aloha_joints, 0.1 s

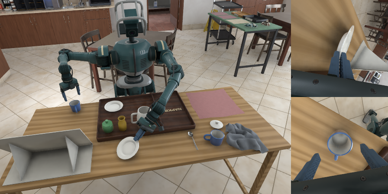R joints 89 118 -85 131 -87 92 -26, 223 -462 121, 1 0 -100, -64 77 -1, 94. L joints 88 6 -112 47 -40 32 42, 661 -64 65, 32 -67 -67, 29 -60 74, 4. Torso joints 354. Base. Camera 1436 -107 863, -82 11 -56, 16 99 -4
[1.538, 0.103, -1.962, 0.825, -0.699, 0.563, 0.729, 0.04, 1.562, 2.052, -1.490, 2.289, -1.526, 1.613, -0.459, 0.85, 0.354, 0.000, 0.000, 0.000]

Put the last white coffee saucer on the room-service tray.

[1.573, 0.126, -1.958, 0.868, -0.697, 0.556, 0.749, 0.01, 1.562, 2.052, -1.490, 2.290, -1.526, 1.613, -0.458, 0.85, 0.355, 0.000, 0.000, 0.000]
